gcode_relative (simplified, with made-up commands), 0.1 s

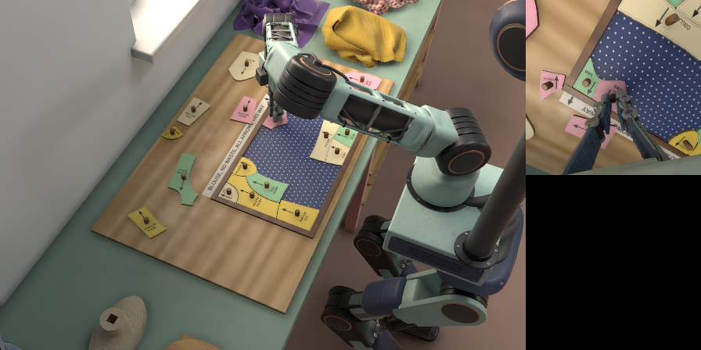R 485 -130 39, 0 1 -100, -75 66 1, 11. Base. Camera 62 887 1220, 25 -55 -80, -91 -42 0

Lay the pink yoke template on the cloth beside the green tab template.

G91 G1 X0.0 Y0.0 Z0.0 A0.0 B0.0 C0.0 S28.0
